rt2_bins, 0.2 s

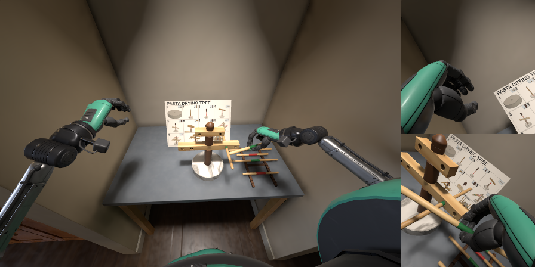R 420 -345 239, 15 24 -96, 96 20 20, 7, tips 15 36 124, 24 58 125, 6 58 125, -10 42 56, -22 42 51. L 547 134 402, 68 -39 -63, -61 19 -77, 20, tips 15 -30 125, 21 -64 125, 4 -64 125, -12 -65 122, -28 -67 109. Base. Head -15 40. Camera 93 -22 671, 72 -19 -67, -25 -97 1

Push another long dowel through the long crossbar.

0 121 164 137 121 124 156 255 128 128 128 128 128 128 128 128 128 128 128 128 128 128 128 128 128 128 128 128 128 202 128 128 128 128 128 128 128 128 128 128 128 128 128 128 128 128 128 128 128 128
